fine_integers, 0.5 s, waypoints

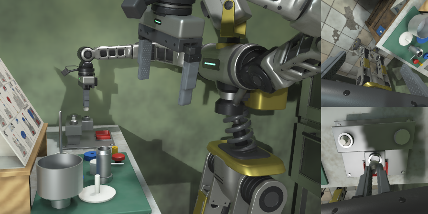R 454 -465 161, 0 0 -100, 13 -99 0, 11. L 380 375 351, 0 -25 -97, 34 -91 24, 110. Base. Camera 544 894 416, -29 -94 -19, -96 29 4
45424,-46478,16123,31308,2049,53,1104,38025,37455,35098,28442,5015,-698,11000,0,0,0

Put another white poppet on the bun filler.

45421,-46607,15303,31285,2041,65,4,38012,37458,35096,28529,4851,-710,11000,-1,1,8
